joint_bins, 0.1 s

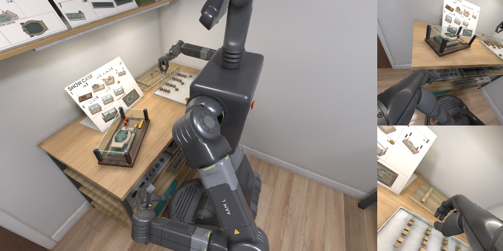R joints 34 60 -28 75 59 -52 8, 543 -521 145, 8 -1 -100, 99 -12 8, 7, tips 15 36 125, 24 57 125, 6 58 125, -10 40 66, -21 39 59. L joints -50 27 27 123 87 -63 -6, 153 258 55, -21 -72 -66, -97 9 21, 96, tips 15 12 123, 21 -106 124, 4 -106 125, -13 -107 122, -28 -104 102. Torso joints 396. Base. Camera -107 543 804, 28 -66 -70, -92 -40 1

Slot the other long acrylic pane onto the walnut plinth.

133 126 130 109 138 130 106 19 128 128 128 128 128 128 128 128 128 128 128 128 128 128 128 128 128 128 128 128 128 128 255 128 128 128 128 128 128 128 128 128 128 128 128 128 128 128 128 128 128 128
